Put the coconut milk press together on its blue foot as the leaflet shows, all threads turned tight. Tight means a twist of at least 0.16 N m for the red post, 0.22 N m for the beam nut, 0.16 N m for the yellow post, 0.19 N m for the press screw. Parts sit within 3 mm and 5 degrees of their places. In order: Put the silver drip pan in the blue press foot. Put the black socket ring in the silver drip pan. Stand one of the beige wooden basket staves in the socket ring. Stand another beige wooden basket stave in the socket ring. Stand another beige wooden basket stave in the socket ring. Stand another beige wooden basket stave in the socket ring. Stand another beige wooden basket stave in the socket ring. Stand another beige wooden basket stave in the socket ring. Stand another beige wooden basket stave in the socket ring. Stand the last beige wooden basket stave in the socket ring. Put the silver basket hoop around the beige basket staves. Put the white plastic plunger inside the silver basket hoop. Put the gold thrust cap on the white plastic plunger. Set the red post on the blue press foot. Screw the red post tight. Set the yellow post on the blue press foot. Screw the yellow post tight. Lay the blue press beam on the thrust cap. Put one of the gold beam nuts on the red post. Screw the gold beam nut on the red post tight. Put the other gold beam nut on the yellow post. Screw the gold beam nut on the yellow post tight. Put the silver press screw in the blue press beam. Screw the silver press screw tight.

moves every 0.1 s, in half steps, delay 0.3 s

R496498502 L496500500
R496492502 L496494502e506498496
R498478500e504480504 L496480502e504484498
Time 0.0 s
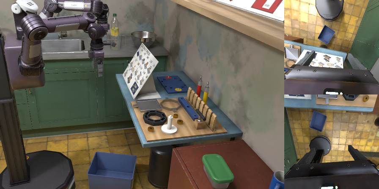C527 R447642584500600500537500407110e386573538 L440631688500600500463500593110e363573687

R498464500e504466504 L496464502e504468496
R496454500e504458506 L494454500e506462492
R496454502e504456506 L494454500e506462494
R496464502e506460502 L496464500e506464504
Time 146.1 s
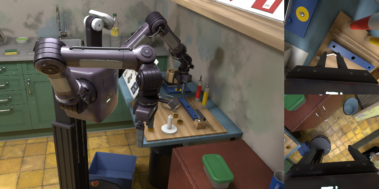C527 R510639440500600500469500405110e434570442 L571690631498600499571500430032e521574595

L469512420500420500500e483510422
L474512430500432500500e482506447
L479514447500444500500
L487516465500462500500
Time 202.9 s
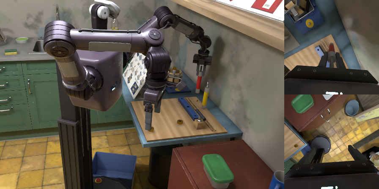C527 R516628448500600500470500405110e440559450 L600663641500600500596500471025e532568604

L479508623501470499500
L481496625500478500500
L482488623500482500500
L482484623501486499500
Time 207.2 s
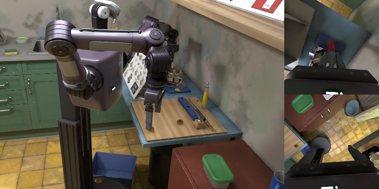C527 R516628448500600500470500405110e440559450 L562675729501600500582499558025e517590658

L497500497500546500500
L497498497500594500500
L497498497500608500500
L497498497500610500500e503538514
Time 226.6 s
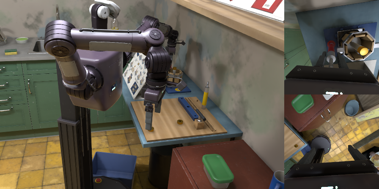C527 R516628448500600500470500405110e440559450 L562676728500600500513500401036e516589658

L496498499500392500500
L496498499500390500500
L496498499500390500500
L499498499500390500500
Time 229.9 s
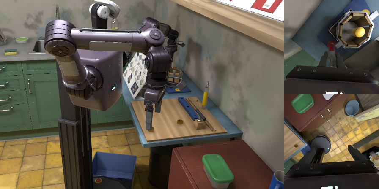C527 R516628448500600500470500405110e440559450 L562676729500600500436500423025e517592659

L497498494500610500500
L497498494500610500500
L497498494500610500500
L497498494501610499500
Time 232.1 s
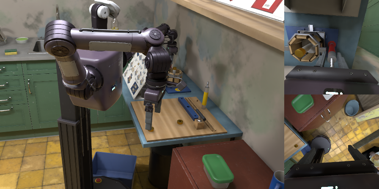C527 R516628448500600500470500405110e440559450 L562676729499600500471500596036e514611666

L496498499499386499500
L497496497500386500500
L497496497500386500500
L497498497500386500500
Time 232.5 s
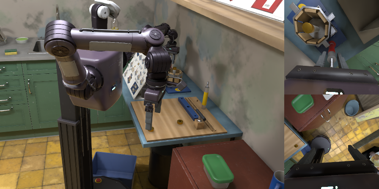C527 R516628448500600500470500405110e440559450 L562676729500600500408500540036e515606664

L496498499500388500500
L497496500500388500500
L499496499500386500500
L497498497501386501500
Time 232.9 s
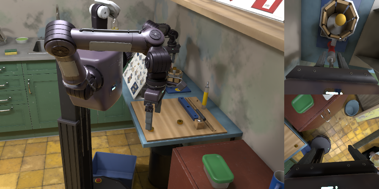C527 R516628448500600500470500405110e440559450 L562676728500600499411500454036e518597661

L497498497501386501500
L499496499501388499500
L497498500501388499500
L496498499500386500500
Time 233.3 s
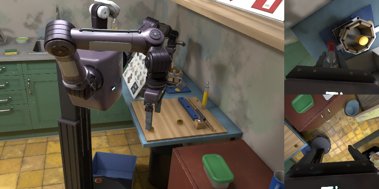C527 R516628448500600500470500405110e440559450 L562676728500600500479500402036e517592659

L496496499500386500500
L499496499500388500500
L499498499500388500500
L497498500501386501500
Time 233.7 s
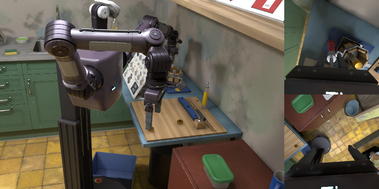C527 R516628448500600500470500405110e440559450 L562676728500600500562499421036e516589658

L496498499501386501500
L496498499500388500500
L496498499500388500500
L496498499500386500500
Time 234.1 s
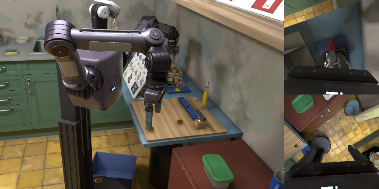C527 R516628448500600500470500405110e440559450 L563676729500600500600500498036e514589659

L496498499500386500500
L496496499500414500500
L496498499500460500500
hold
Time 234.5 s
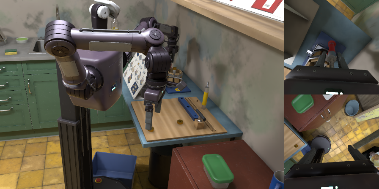C527 R516628448500600500470500405110e440559450 L563676728500600500565500576036e514591661

hold
L497496497
L497496497500500500478
hold
hold
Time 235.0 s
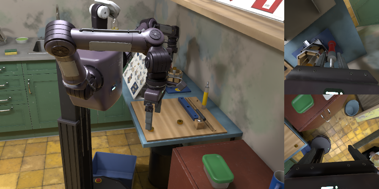C527 R516628448500600500470500405110e440559450 L562676729500600500541500591036e514593661

hold
hold
hold
L496498496500526500500
L497498497500572500500
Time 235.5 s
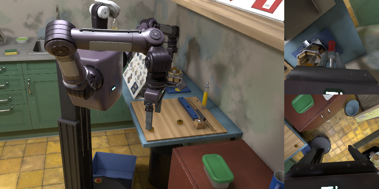C527 R516628448500600500470500405110e440559450 L563676729500600500541500591025e514593661

L497498497500602500500
L497498497500610500500
L497498497500610500500
L497498497500610500500
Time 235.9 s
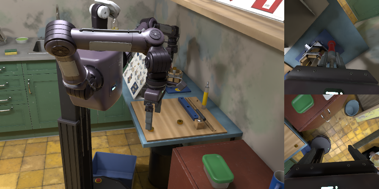C527 R516628448500600500470500405110e440559450 L563676729500600500563500578025e514592661

L497498497500610500500
L497498497500610500500
L497498497500610500500
L497498497500610500500
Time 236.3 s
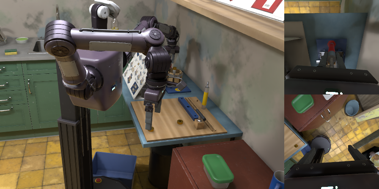C527 R516628448500600500470500405110e440559450 L563676729500600500600500504025e514589659

L497498497500610500500
L497498497501610499500
L497498497501610499500
L497498497500608500500
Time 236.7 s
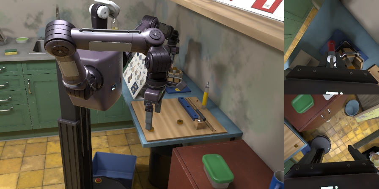C527 R516628448500600500470500405110e440559450 L562676729500600500568500427025e516589658

L497498497500610500500
L497498497500610500500
L499498496500610500500
L499498496500610500500
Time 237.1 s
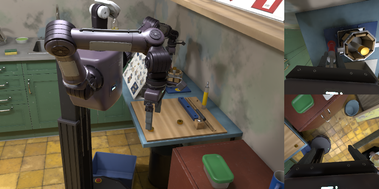C527 R516628448500600500470500405110e440559450 L562676729500600500490500400025e517592658

L497498497500608500500
L496498496500606500500
L496498496500594500500
L496498496500574500500
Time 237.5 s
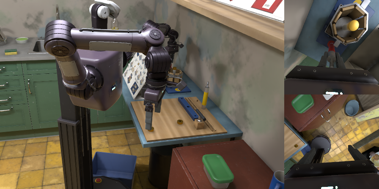C527 R516628448500600500470500405110e440559450 L562676729500600500419500442025e518598661

L496498496500560500500
L496498496500556500500
L496498496500556500500
L497498497500556500500
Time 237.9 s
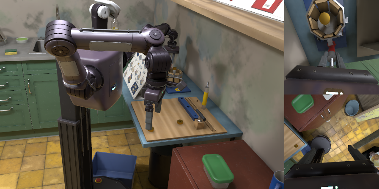C527 R516628448500600500470500405110e440559450 L563677729500600500400500508025e516605664

L499498499500556500500
L497498497500558500500e503502500
L497498497500546500500
hold
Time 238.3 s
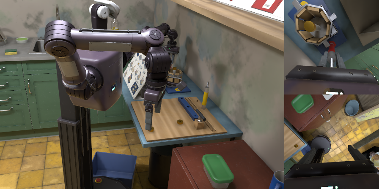C527 R516628448500600500470500405110e440559450 L562677729500600500412500548026e514608666

L497498497501506499500
hold
hold
hold
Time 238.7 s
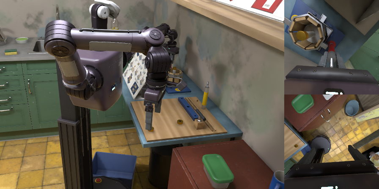C527 R516628448500600500470500405110e440559450 L562677729500600500430500571026e514609666

L497498497500502500513
hold
hold
hold
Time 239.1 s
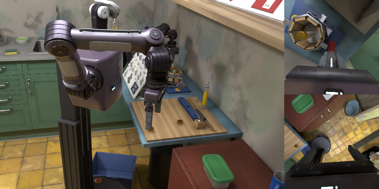C527 R516628448500600500470500405110e440559450 L562677729500600500430500572025e514609666

hold
hold
L494480497
L494450497
L497426497
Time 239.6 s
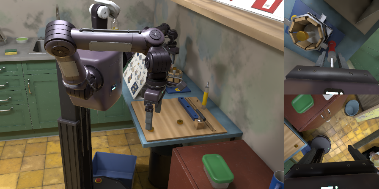C527 R516628448500600500470500405110e440559450 L563677729500600500431500572038e514609666

L497414497
L493424493
L490450487
L486474480
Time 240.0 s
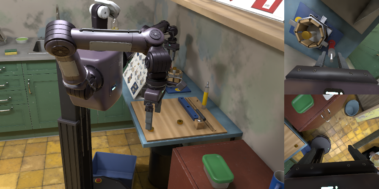C527 R516628448500600500470500405110e440559450 L563667729500600500431500572038e513606666

L481494470500502500500e514464480
L476500465499502501500e539436452
L476500468e551438438
L483508477501498499500e542464455
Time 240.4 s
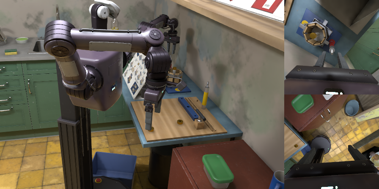C527 R516628448500600500470500405110e440559450 L561656726500600500431500572038e511600665

L489516489e525490474
Le508498491
L496504499
hold
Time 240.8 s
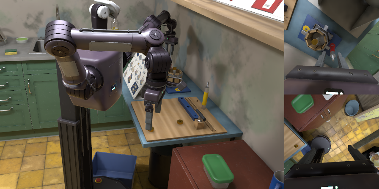C527 R516628448500600500470500405110e440559450 L557657720500600500431500573038e520588654

L497496497
B499499496
B497497483
B494495465
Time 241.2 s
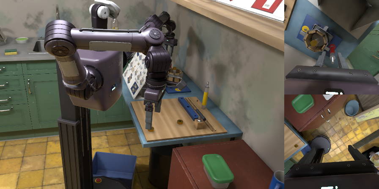C527 R516628448500600500470500405110e440559450 L557659720500600500431500572038e522588653

B492493451
B490492446
B491492449
B493494460
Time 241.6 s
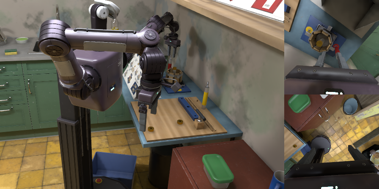C527 R509628444500600500465500406110e433559449 L564659714500600500435500576038e525587648

B496497478
hold
hold
hold
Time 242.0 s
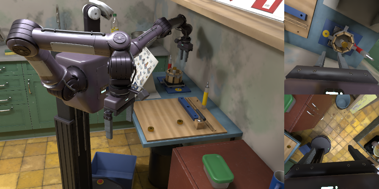C527 R486628432500600500451500413110e412559450 L582658690500600501448500585038e534588632

hold
hold
hold
hold
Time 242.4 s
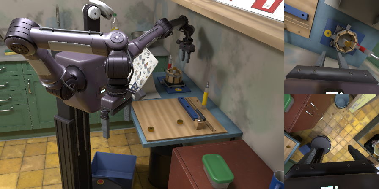C527 R486628433500600500450500413110e411559451 L584659690500600500448500586038e534588632

hold
hold
hold
L498488489500496500504
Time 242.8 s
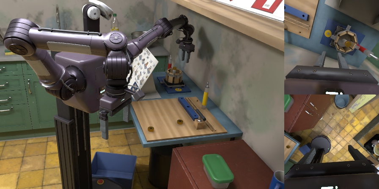C527 R485628432500600500450500413110e411559451 L583658689500600500448500586038e534588631

L500484474501488498500e508474469
L505496451501478498500e522472438
L509514430501468498500
L513528411501456498500
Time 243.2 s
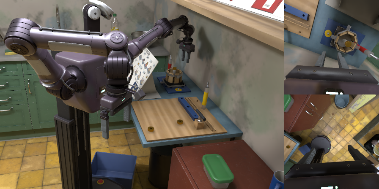C527 R485628433500600500450500413110e411559451 L584658689500600500447500585038e535587631

L517538397501446498500
L521540392503442499500
L523538392503440499500
L528538392502438497500
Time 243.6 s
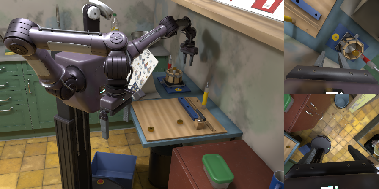C527 R485628432500600500450500413110e411559451 L586661674501600501428500569042e541582613

L532534393502436497500e494490430
L535520392503432499500
L538502391503430499500
L535478399503430499500
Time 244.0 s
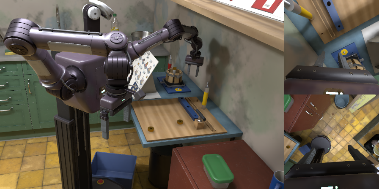C527 R485628432500600500450500413110e411559451 L592670650501600504404500529042e544581591

L535458411503434499500
L530454429502444501500
L523460448502456501500
L513480468500472500500
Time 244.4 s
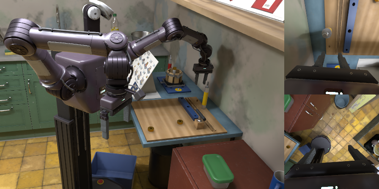C527 R485628432500600500450500413110e411559451 L601671627498600507403500477042e541576580

L506500483500484500500
L503506492500492500500
L500504496500496500500
hold
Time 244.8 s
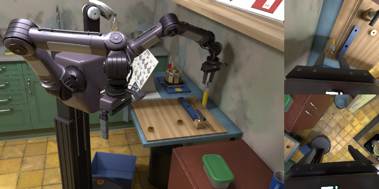C527 R485628432500600500450500413110e411559451 L607664614495600507416500446042e537572581

hold
hold
hold
L497498501
